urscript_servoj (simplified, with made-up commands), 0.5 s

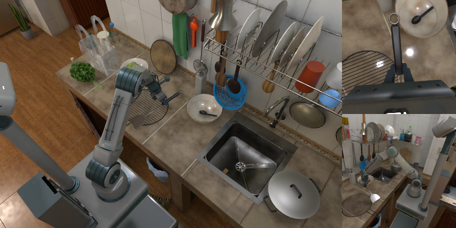R joints -13 43 16 99 -47 40 78, 599 173 892, 25 -22 -94, -30 -94 13, 20. Torso joints 544. Camera -30 -522 2038, 41 43 -81, 67 -74 -5
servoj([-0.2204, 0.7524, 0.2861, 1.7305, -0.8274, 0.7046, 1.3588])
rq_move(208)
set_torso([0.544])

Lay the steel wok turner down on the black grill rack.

servoj([-0.2291, 0.9895, 0.4736, 1.4311, -0.7495, 0.7913, 1.0847])
rq_move(254)
set_torso([0.542])
